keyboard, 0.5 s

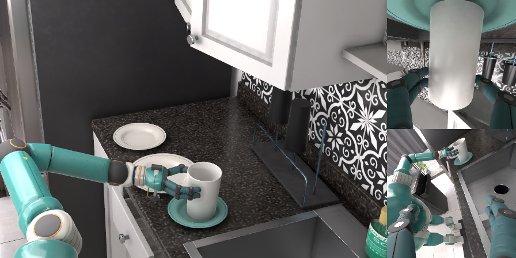R 182 858 845, -46 53 72, 87 42 25, 126, tips 0 -75 146, 12 74 147, -12 74 147. L 43 975 1403, 100 5 -6, 6 -1 100, 84, tips 0 52 146, 12 -48 147, -12 -50 147. Camera 1088, 2 49 87, 100 -4 0

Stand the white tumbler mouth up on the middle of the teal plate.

L> a11 f4 s10 x15
